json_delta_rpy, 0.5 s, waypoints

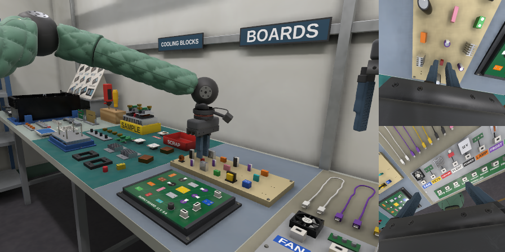R 740 8 231, 0 0 -100, 0 -100 0, 110. L 743 522 34, 0 0 -100, -96 -29 0, 19. Camera 332 -116 308, 48 85 -23, 87 -49 1

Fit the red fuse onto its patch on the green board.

{"right": {"position": {"x": 0.0, "y": 0.0, "z": 0.1}, "rotation": {"roll": 0.1, "pitch": 0.0, "yaw": 0.0}}, "left": {"position": {"x": 0.1, "y": -0.1, "z": -16.0}, "rotation": {"roll": -0.1, "pitch": 0.2, "yaw": 0.1}}}
